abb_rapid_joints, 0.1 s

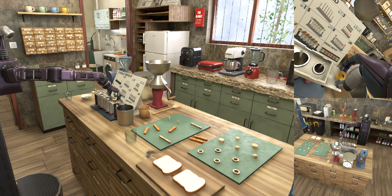R joints 95 54 -109 58 88 -43 21, 630 -426 1050, 1 0 -100, 98 -21 1, 30, tips 13 18 104, 20 60 105, 5 61 105, -8 34 55, -18 32 50. Torso joints 753. Base. Camera 3 -1658 1537, 56 76 -33, 80 -60 -1
MoveAbsJ [95.3,54.3,-109.5,58.0,88.0,-43.1,21.0], vmax, fine, tool0;
g_MoveTo 29.9;
Set_thumb [12.7,17.9,104.2];
Set_index [19.7,60.2,105.5];
Set_middle [4.9,60.7,105.2];
Set_ring [-8.1,34.0,55.1];
Set_little [-17.5,32.4,50.0];
Set_torso [752.9];
Set_base [0.0,0.0,0.0];

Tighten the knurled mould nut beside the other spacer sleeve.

MoveAbsJ [96.2,54.8,-110.2,61.9,85.4,-43.8,25.3], vmax, fine, tool0;
g_MoveTo 29.6;
Set_thumb [12.5,18.8,104.1];
Set_index [19.6,60.1,105.5];
Set_middle [4.9,61.1,104.5];
Set_little [-17.3,32.4,50.0];
